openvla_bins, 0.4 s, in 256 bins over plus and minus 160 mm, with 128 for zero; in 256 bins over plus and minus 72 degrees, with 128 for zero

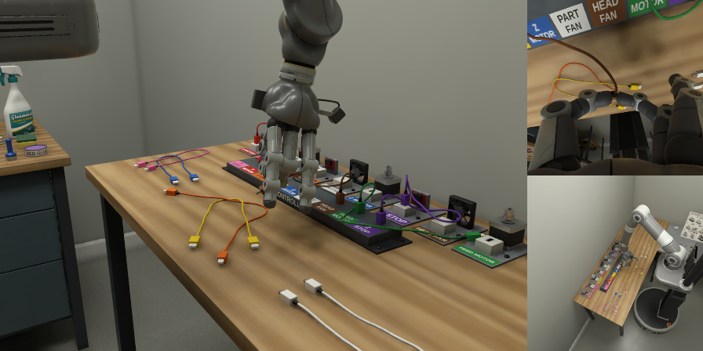R 14 13 888, -22 95 20, 26 26 -93, 6, tips 0 -17 158, 30 97 176, 0 12 160, -30 100 174. Base. Camera 378, -1 -95 -31

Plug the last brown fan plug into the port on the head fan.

208 121 102 139 134 99 0 128 131 126 128 126 129 128 122 124 128 126 128 128 128 128
